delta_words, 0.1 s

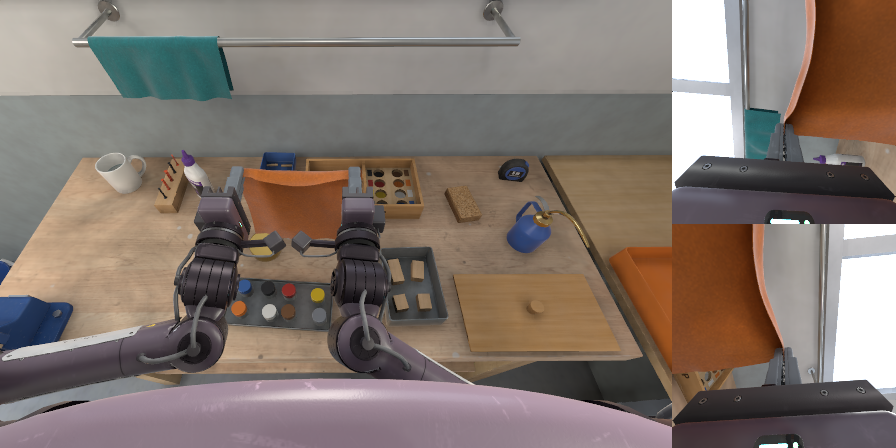R 33 406 376, 0 0 100, 0 -100 0, 2. L -177 405 376, 1 0 100, 0 100 0, 2. Base. Head 0 56. Camera 705, 0 83 56, 100 0 0

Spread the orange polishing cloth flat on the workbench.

R right 1 up 1 tipaway 0 close 1 L down 1 tipaway 0 close 1 B500500500
